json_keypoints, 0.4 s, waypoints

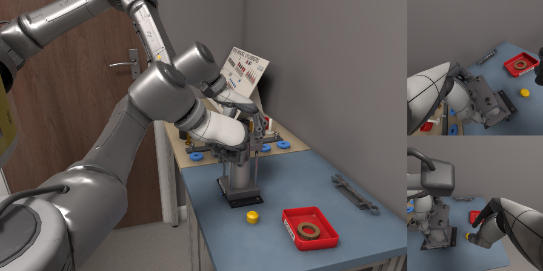R 627 -196 183, 18 39 -90, 91 -42 0, 7, tips 16 34 134, 17 67 135, 6 47 80, -11 44 72. L 696 -80 163, 1 -1 -100, -100 0 -1, 85, tips 10 -1 135, 25 -104 137, 7 -101 135, -10 -102 132. Base. Camera 444 -741 500, 21 89 -42, 97 -24 -2
{"right": {"points": [605.9, -242.4, 291.7, 614.9, -190.0, 183.3, 639.5, -201.4, 183.3], "thumb": [15.8, 33.9, 133.9], "index": [16.9, 67.1, 135.2], "middle": [6.5, 47.3, 80.1], "ring": [-11.1, 43.7, 71.6]}, "left": {"points": [695.0, -78.8, 282.6, 643.1, -79.9, 162.3, 748.4, -80.0, 162.9], "thumb": [10.4, -1.0, 134.6], "index": [24.8, -103.6, 137.4], "middle": [7.0, -101.4, 135.3], "ring": [-10.3, -101.5, 131.7]}, "base": [0.0, 0.0, 0.000]}

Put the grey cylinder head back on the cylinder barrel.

{"right": {"points": [605.5, -242.4, 291.8, 614.4, -190.0, 183.4, 639.3, -201.4, 183.4], "thumb": [15.7, 33.9, 133.9], "index": [16.7, 67.9, 135.3], "middle": [6.4, 47.2, 80.0], "ring": [-10.6, 43.5, 71.6]}, "left": {"points": [695.2, -79.6, 279.7, 650.9, -80.7, 159.4, 741.1, -80.7, 160.0], "thumb": [6.4, -35.0, 132.6], "index": [23.4, -90.3, 139.1], "middle": [6.6, -87.6, 134.3], "ring": [-10.4, -94.6, 131.5]}, "base": [0.2, 0.0, 0.000]}
